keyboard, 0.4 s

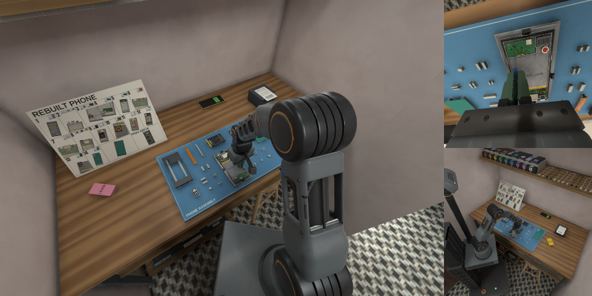R 74 644 411, 0 100 0, -86 0 -52, 5. Base. Head 10 53. Camera 696, 0 80 61, 100 0 0

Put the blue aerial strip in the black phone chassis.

> d7 f3 s3
